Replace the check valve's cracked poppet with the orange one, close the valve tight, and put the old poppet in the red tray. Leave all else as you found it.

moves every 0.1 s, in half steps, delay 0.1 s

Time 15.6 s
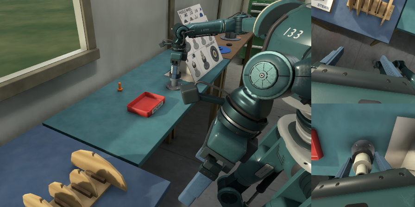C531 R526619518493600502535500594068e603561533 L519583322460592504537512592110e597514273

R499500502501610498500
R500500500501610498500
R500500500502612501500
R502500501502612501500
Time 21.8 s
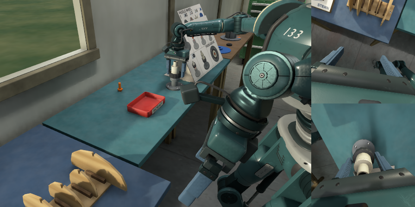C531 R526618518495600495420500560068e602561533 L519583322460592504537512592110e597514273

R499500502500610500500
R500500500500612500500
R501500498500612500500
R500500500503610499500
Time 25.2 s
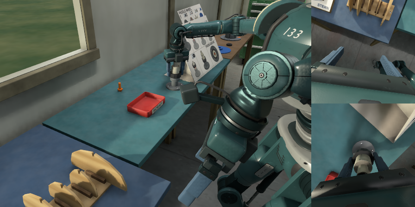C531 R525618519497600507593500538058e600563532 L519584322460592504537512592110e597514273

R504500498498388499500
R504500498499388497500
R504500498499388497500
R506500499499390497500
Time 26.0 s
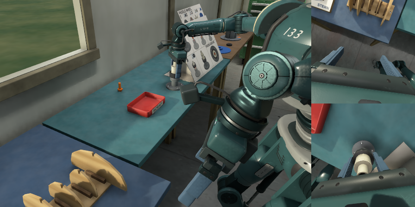C531 R525618518493600497451499587058e603560533 L519584322460592504537512592110e597514273

R506500501499390497500
R505500503499390497500
R505500503499388497500
R505500503499388497500
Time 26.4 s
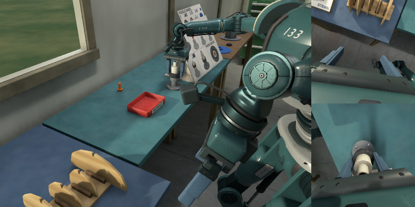C531 R525618518496600493407499537058e602560533 L519584322460592504537512592110e597514273

R504500505499390497500
R504500505501390498500
R502500504501390498500
R502500504502388497500
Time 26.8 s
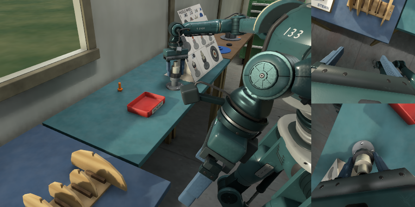C531 R526618518502600493413499450058e599562532 L519584322460592504537512592110e597514273

R502500504501388498500
R501500506501390498500
R500500504501396498500
R501500503501422498500
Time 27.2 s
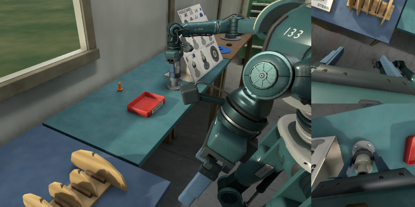C531 R526618518506600497465499406058e597563532 L519584322460592504537512592110e597514273

R501500503501454498510
R499500502503478499500
R498500499500498500500
R501500498500540500500
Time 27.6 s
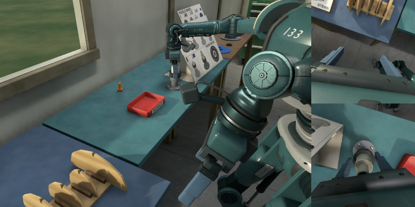C531 R526618519507600500495500400068e596563532 L519584322460592504537512592110e597514273

R500500500500584500500e505490503
R500500500502606501500
R500498500502612501500
R500500500500612500500
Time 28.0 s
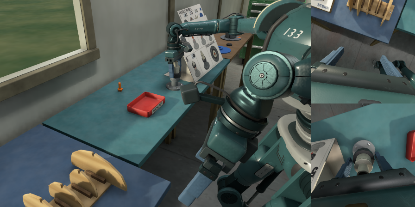C531 R526617518505600496433500426068e598561532 L519584322460592504537512592110e597514273

R500500500500610500500
R500500500500610500500
R498500499500610500500
R500500500500610500500
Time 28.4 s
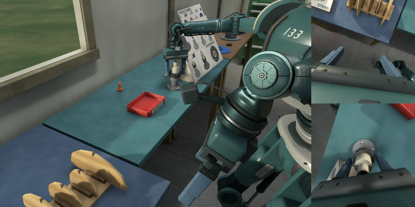C531 R526617518501600493401500486068e599561533 L519583322460592504537512592110e597514273

R500500500502610501500
R500500500502612501500
R500500500500612500500
R499500502500610500500
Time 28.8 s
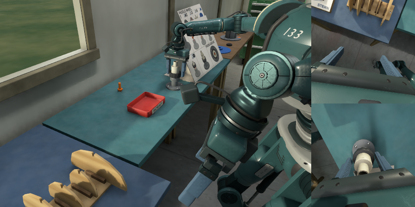C531 R526618518495600495427500568068e603560533 L519583322460592504537512592110e597514273

R500500500500610500500
R500500500500610500500
R500500500500610500500
R498500499500610500500
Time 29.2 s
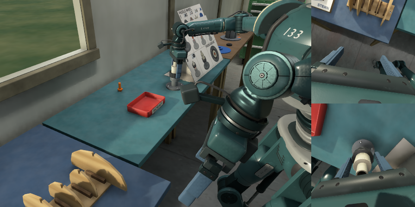C531 R526617519493600499496500600068e603560533 L519583322460592504537512592110e597514273

R500500500503612499500
R500500500503612499500
R500500500500610500500
R500500500500610500500
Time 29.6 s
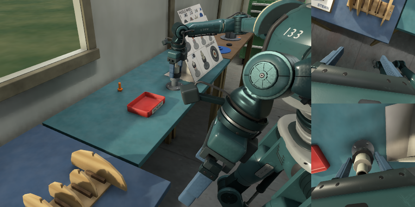C531 R526617518495600505561500579068e602561533 L519584322460592504537512592110e597514273

R502500501500612500500
R500500500502612501500
R501500503503610499500e488506497
R500500500500610500500
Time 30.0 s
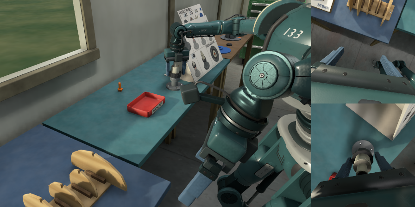C531 R526617519499600507599500512068e600563532 L519583322460592504537512592110e597514273

R500500500500610500500
R501500498500610500500
R501500498500606500500
R500500500500580500500
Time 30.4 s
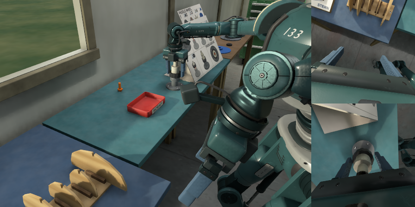C531 R526617518504600505579500438068e597565531 L519584322460592504537512592110e597514273

R499500502502550501480
R500500500501524498500
R501500498501510498500
R500500500
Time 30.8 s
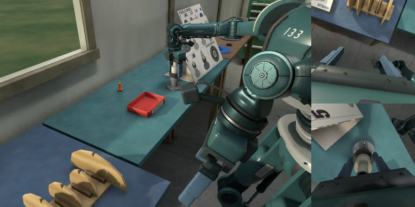C531 R526617519506600504554500416058e596566531 L519584322460592504537512592110e597514273

hold
hold
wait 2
R500500500499456502500
R500500500499412502500
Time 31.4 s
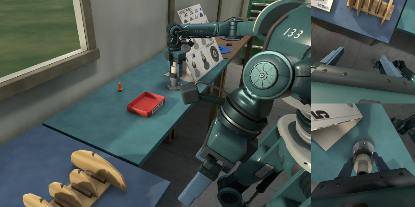C531 R526617519505600504562500422058e597566531 L519584322460592504537512592110e597514273

R500500500498390499500
R501500498498388499500
R501500498498388499500
R501500498498390499500
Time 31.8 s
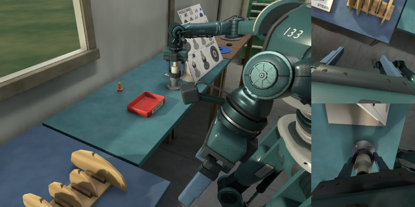C531 R526617519501600507598500479058e598564532 L519584322460592504537512592110e597514273

R502500497498390499500
R502500497498388499500
R504500498498388499500
R504500498499388497500
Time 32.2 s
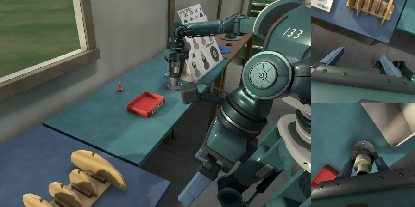C531 R525617519495600506577501563058e601562533 L519584322460592504537512592110e597514273

R504500498499388497500
R506500499499390497500
R506500499499390497500
R506500499499388497500
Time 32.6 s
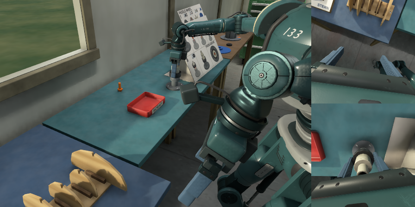C531 R525617518492600502519500598058e603560533 L519584322460592504537512592110e597514273

R507500500499388497500
R507500500499390497500
R506500501499390497500
R506500501499388497500
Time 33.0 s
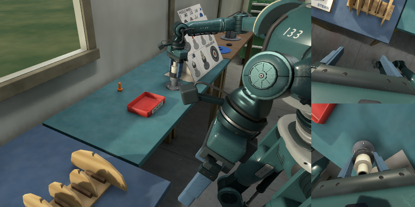C531 R525617518493600496443499582058e603560533 L519584322460592504537512592110e597514273

R506500501499388497500
R505500503501390498500
R505500503501390498500
R505500503501390498500e485500498
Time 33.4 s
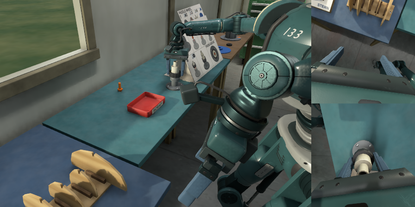C531 R525617518498600493401499517058e601561533 L519584322460592504537512592110e597514273

R504500505501390498500
R504500505501388498500
R502500504501388498500
R502500504501390498500
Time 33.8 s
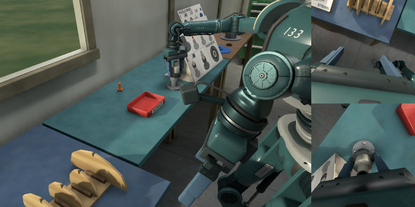C531 R526617518503600494419499441058e599561532 L519584322460592504537512592110e597514273

R502500504501390498500
R501500503501394498500
R501500503501422498500
R499500502501454498510
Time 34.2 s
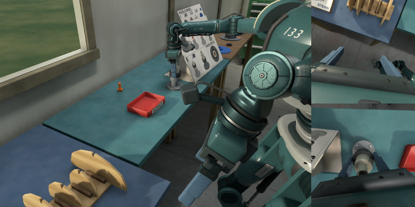C531 R526617518507600498481499402058e597562532 L519584322460592504537512592110e597514273

R499500502500478500500
R499500502500498500500
R500500500501542498500
R501500498503584499500
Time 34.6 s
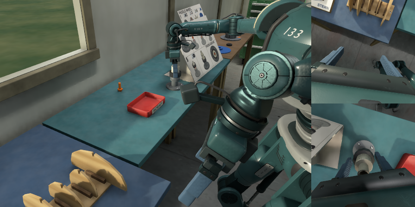C531 R526617519507600499491500400068e596562532 L519584322460592504537512592110e597514273

R501500498502606501500
R500500500502610501500
R500500500500610500500
R500500500500610500500
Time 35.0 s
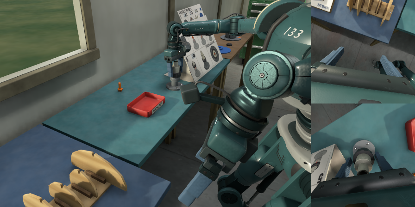C531 R526617518504600495420500440068e598562532 L519584322460592504537512592110e597514273

R500500500500612500500
R498500499500612500500
R498500499502610501500
R500500500502610501500
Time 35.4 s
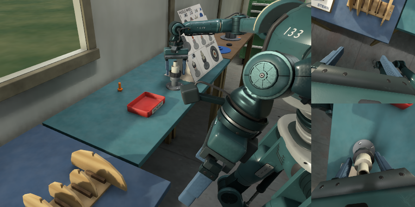C531 R526617518500600493400500506068e600561532 L519584322460592504537512592110e597514273

R500500500502610501500
R500500500500610500500
R499500502500610500500
R499500502500612500500
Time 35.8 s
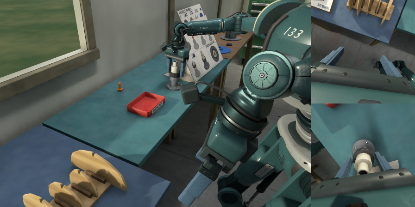C531 R526617518495600495433500575068e603560533 L519584322460592504537512592110e597514273

R500500500502612501500e503492502
R500500500502610501500
R500500500500610500500
R500500500500610500500
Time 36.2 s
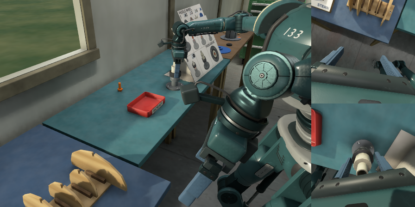C531 R526617518493600501506500600068e603559533 L519584322460592504537512592110e597514273

R500500500500610500500
R500500500500612500500
R502500501501612498500
R500500500503610499500
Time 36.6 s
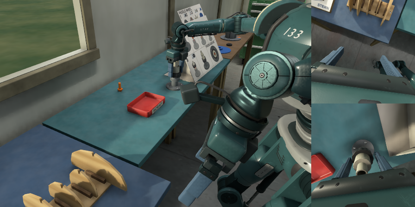C531 R526617519496600505582500558068e601561533 L519583322460592504537512592110e597514273

R500500500502610501500
R500500500502612501500
R500500500500612500500
R500500500500610500500
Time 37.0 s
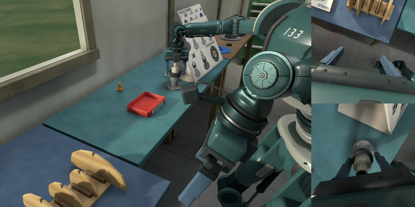C531 R526617518500600507600500492068e599563532 L519583322460592504537512592110e597514273

R502500501500610500500
R501500498500606500500
R500500500500580500500
R500500500501550498480e496498500
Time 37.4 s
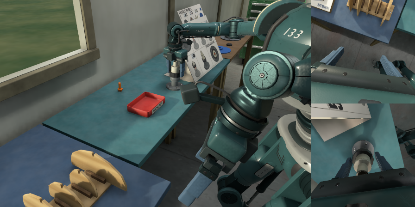C531 R526617518505600504567500426068e597566531 L519583322460592504537512592110e597514273

R500500500501524498500
R500500500
R500500500500502500500
hold
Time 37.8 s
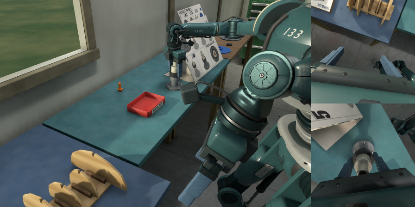C531 R526617519506600504554500416058e596566531 L519584322460592504537512592110e597514273

hold
R500500500500456500500
R500500500499410502500
R500500500499388502500
R500500500498388499500
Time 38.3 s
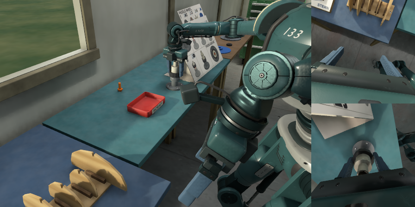C531 R526617519504600506583500444058e597565531 L519584322460592504537512592110e597514273

R501500498498388499500
R501500498498388499500
R501500498498388499500
R501500498498388499500
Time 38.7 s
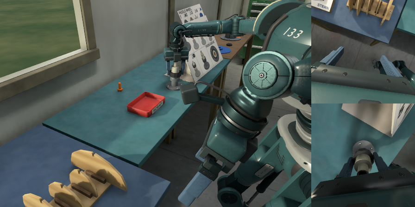C531 R525617519498600507598500520058e599563532 L519584322460592504537512592110e597514273

R504500498498388499500
R504500498498388499500
R504498498499388497500
R504498498499388497500
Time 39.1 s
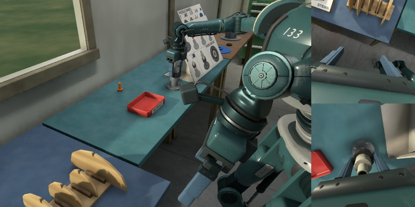C531 R525617519493600504554500584058e602561533 L519584322460592504537512592110e597514273

R506498499499388497500
R506498499499388497500
R504496500499388497500
R506496501499392497500
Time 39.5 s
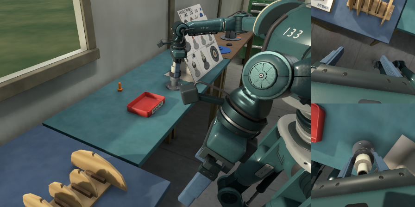C531 R525617518492600499477500597058e603560533 L519584322460592504537512592110e597514273

R504498500498416499500
R503500502498446499500
R503500502501472498500
hold
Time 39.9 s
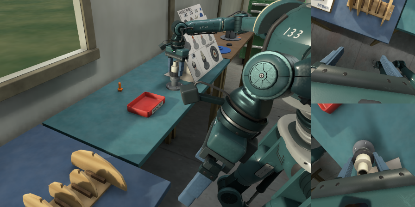C531 R525616518494600495431500572058e603560533 L519584322460592504537512592110e597514273

hold
R503502502
R503504502500502500510
R505504503500502500508
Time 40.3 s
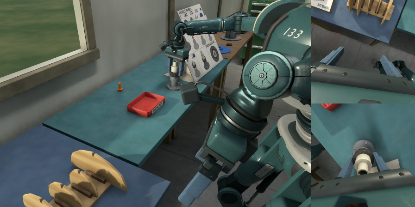C531 R525616518495600495429500570059e602560533 L519584322460592504537512592110e597514273

hold
hold
R498500499501502498508
R498498499500512500500
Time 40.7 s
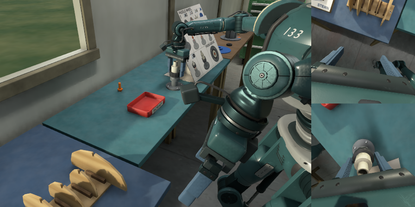C531 R526617518495600495430500571067e603560533 L519584322460592504537512592110e597514273

R498496499500526500500
R499492502502544504500
R499490502504560505500
R499490502506568509500
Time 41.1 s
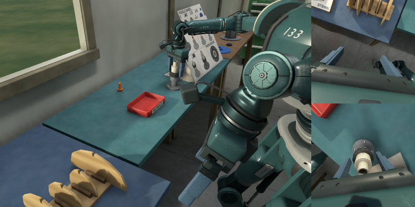C531 R526615518492600498453498588074e604559533 L519584322460592504537512592110e597514273

R499490502506570513500
R499488502507570519500
R499488502508570521500
R497488501507568526500
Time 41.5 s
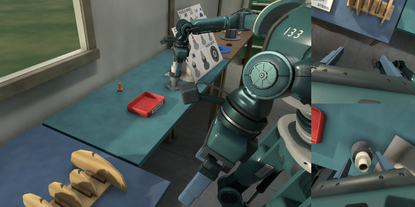C531 R525613519483598508496491600074e606557534 L519584322460592504537512592110e597514273

R497490501504566531500
R498490503502564534500
R499490502501558536500
R497492501500544531500
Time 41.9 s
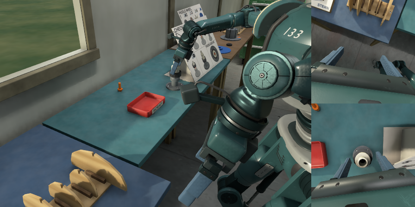C531 R525611519469593522543493590074e611553534 L519584322460592504537512592110e597514273

R500494500500530523460
R499498502500516512460
R500500500500504504460
hold
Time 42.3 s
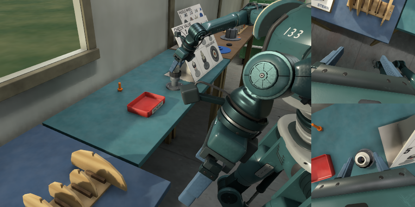C531 R525610519461588529559500581050e614550534 L519584322460592504537512592110e597514273

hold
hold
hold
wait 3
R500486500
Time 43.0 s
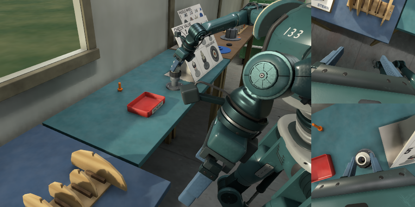C531 R525610519461588528559500581038e614550534 L519584322460592504537512592110e597514273

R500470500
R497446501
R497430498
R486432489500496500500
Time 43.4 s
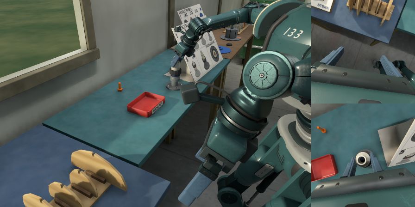C531 R524600519461588528559500581039e614548534 L519583322460592504537512592110e597514273

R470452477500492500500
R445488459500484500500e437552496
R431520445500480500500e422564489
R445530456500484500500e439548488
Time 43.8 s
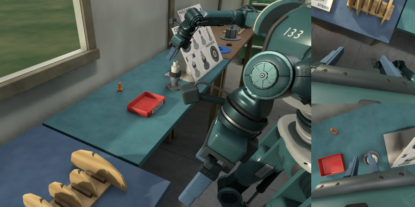C531 R515596511458588524550500586028e603558533 L519583322460592504537512592110e597514273

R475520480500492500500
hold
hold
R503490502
